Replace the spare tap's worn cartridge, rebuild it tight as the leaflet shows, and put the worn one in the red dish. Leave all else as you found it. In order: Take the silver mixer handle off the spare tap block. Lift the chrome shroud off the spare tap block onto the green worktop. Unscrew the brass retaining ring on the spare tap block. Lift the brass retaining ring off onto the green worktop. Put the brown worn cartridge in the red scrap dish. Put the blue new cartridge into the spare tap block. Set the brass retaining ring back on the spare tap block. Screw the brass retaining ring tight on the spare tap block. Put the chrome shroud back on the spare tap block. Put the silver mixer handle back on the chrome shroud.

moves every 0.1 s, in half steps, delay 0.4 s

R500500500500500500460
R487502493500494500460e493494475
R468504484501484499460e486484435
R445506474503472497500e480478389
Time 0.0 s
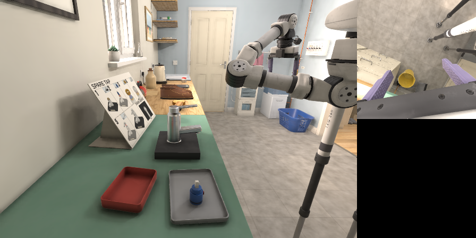C521 R632527492514599509558499419110e562521445

R425508464503462497500e485468348
R412510457503456497465e500464326
R406512454504454498500e522458322
R402512453503452500500e541456328
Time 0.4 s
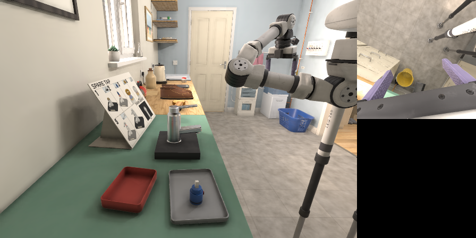C521 R625528489514598511567499426100e559518432

R402512453503452500500e546474355
R402510453504452498500e541504388
R402512453504452498500e534522409
R400512452504450501500e532526426
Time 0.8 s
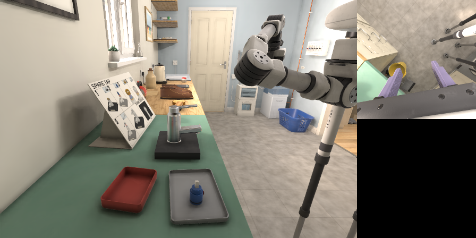C521 R605531480510598518588499453065e563510395

R400512452504450501500e534522433
R402512453504452501500e534518439
R400512452504452501500e533514449
R400512452503450503500e529510459
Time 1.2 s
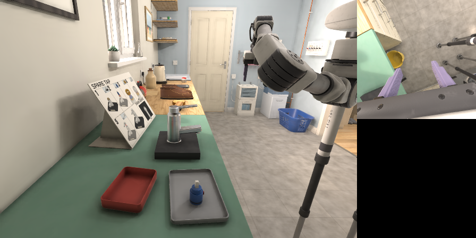C521 R584533470504597523599499488065e571513374

R400512452503450503500
R402510450503452503500
R402512450503452503500
R400512452504452504500
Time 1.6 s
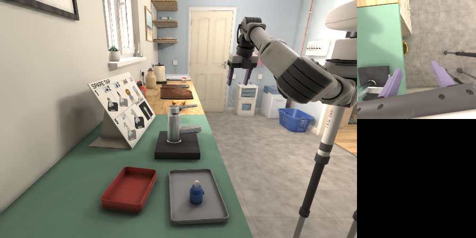C521 R560537458493596526596499529065e578516362

R400510452504452504500
R402510450502450504500
R402510450502450504500
R402510450503452506500
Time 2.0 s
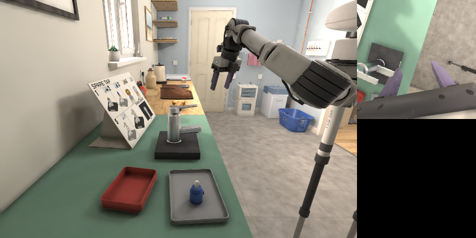C521 R541539449484596524582499558065e582517357

R402512450503452506500
R403512452500452506500e485498516
R410510456500456506500
R426508465502464504500
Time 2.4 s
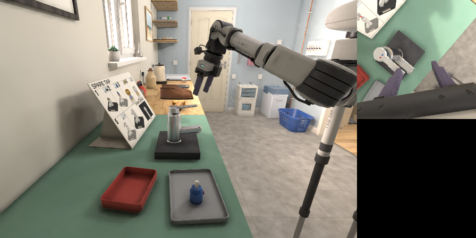C521 R519541438474595519556499583065e583516356

R445504474500474503500
R468500487500484503500
R489500498
hold
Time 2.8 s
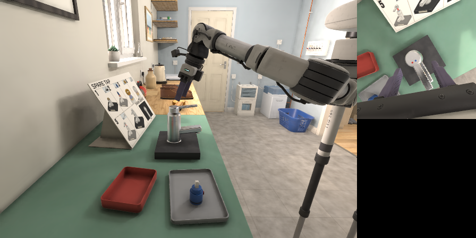C521 R501544428467594510526499596065e580516359

R501500501499500501500
hold
R499500501500500500492
R500506508
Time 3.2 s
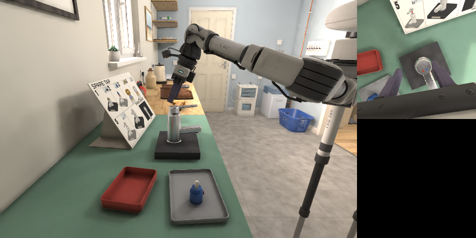C521 R496544426465593507519500598065e579515361

R505518521
R505532524
R502542515
R500542506
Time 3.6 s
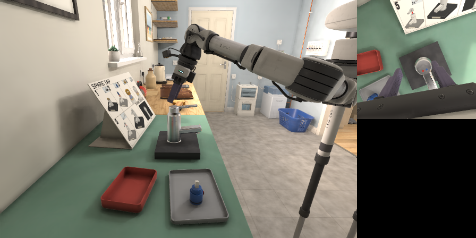C521 R497545426465593507519500598065e579515361

R500532500
R500520500
hold
hold
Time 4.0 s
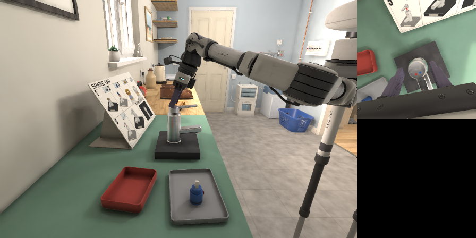C521 R497553430465593507519500598057e578519361

R500500500500500500460
R500500500500500500460
R500500500500500500460
hold
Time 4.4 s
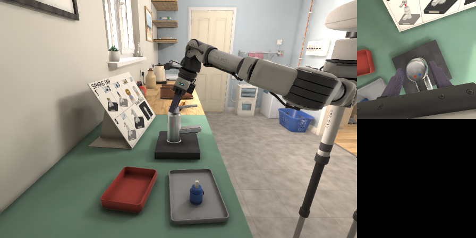C521 R497555430465593507519500598057e578520361

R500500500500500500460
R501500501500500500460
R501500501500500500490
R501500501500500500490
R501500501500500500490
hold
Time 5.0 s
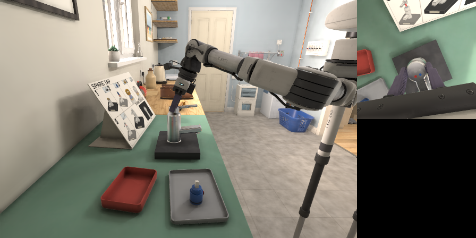C521 R497555430465593507519500598041e578520361

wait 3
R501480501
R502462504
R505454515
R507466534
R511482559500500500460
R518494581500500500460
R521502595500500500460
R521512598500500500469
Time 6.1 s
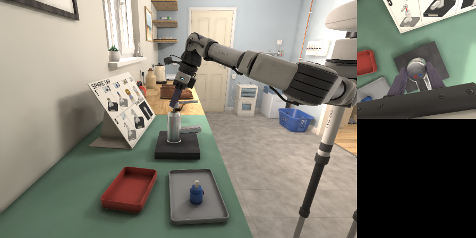C521 R498548432465593507519500598042e577515363

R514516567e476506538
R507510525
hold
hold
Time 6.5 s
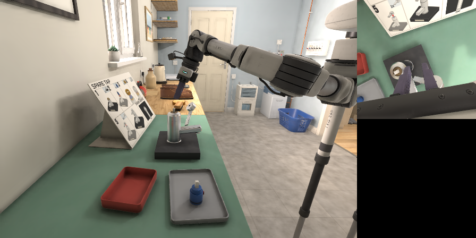C521 R502548452465593506519500598004e571513374

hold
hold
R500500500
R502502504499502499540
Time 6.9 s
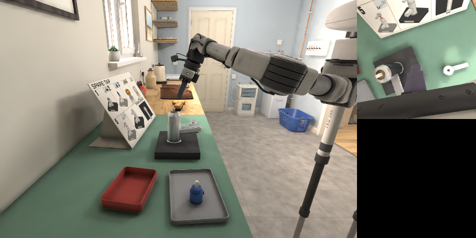C521 R503549455465593506519500598000e569514375

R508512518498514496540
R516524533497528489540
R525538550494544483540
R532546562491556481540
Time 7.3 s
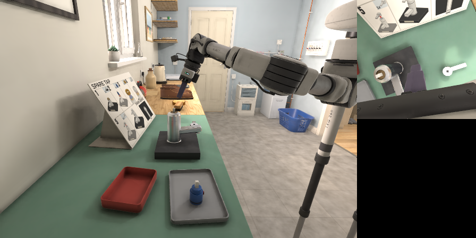C521 R504549456466594507521501598000e569514376

R537554569488564478527
R538556571485566478500
R538556571482566481500
R538556571479568484500
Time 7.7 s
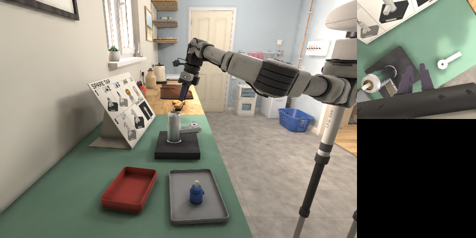C521 R509557466478597511549501587031e565518382

R537554569477568487500
R534552566477566490500
R531548561479562494500
R525542553480554495500
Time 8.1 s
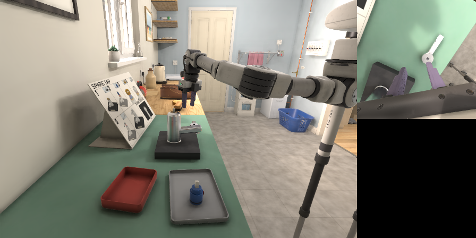C521 R517569481497600504585500553043e559522398

R517532540483540498500
R513522528490528499500
R506510514497514500500
R500502503499504501500
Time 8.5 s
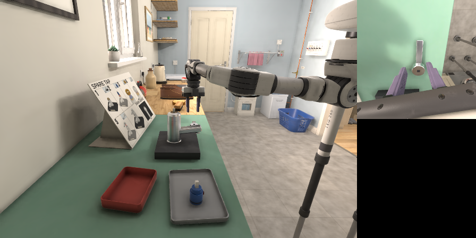C521 R524579494501599487600500509043e557524417

R499500499
R500500500
R500504500
R501520499500504500500
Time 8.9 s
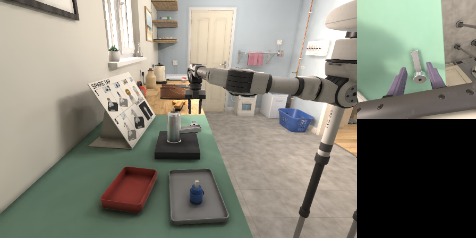C521 R525582498499598482600500496043e557525423

R501538496500508500500
R500544497500506500500
R500542500
R500534500
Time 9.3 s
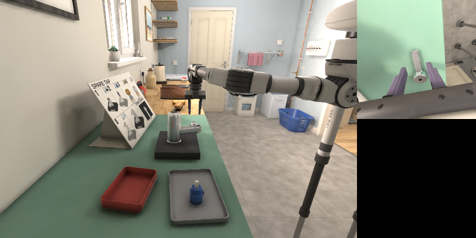C521 R525584498499598482600500495043e557525423

R500522500e500520497
hold
R500502500
R500500500500502500497
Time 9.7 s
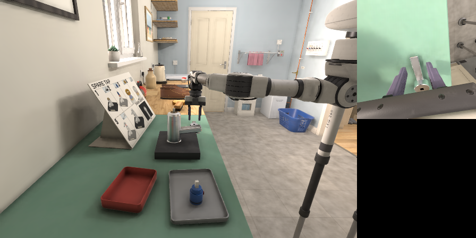C521 R526593497499598482600500492043e557530422

R500500500500502500496
R500500500500500500500
hold
R500500500500500500497
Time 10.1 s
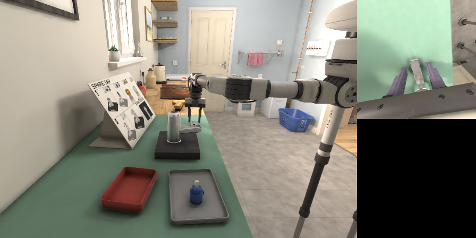C521 R526594497498598482600500492043e557531422

hold
R500500500500500500497
hold
R500500500500500500497
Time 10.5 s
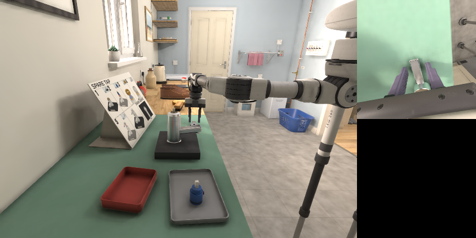C521 R526594497498598482600500491036e557531422

hold
R500500500500500500497
hold
R500500500500500500497
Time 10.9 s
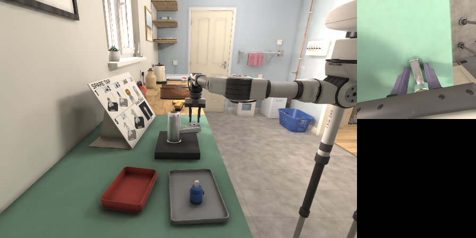C521 R526594497498598482600500491030e557531422

hold
R500500500500500500497
hold
R500500500500500500497
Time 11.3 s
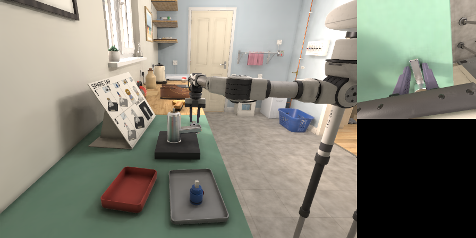C521 R526594497498598482600500491024e557531422

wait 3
R500484497
R500468497
R500462497500500500496
R500464497500500500509
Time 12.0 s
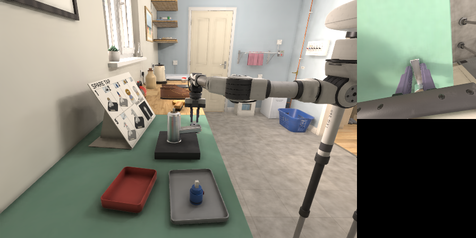C521 R526594497498598482600500491020e557531422

R500464494
R501466493
R500470492
R500470492
